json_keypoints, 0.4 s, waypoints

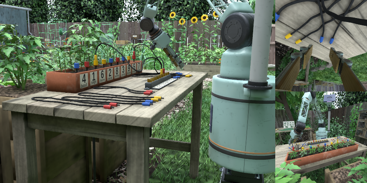R 431 -618 75, -49 -44 -75, 60 -80 7, 58. Camera 20 1204 228, 35 -92 -18, -93 -36 1
{"arm": {"points": [489.6, -565.8, 165.7, 407.2, -587.1, 72.4, 454.4, -649.5, 77.9]}}

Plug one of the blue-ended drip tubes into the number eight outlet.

{"arm": {"points": [501.9, -574.2, 143.0, 409.6, -588.2, 58.1, 452.6, -653.7, 58.3]}}
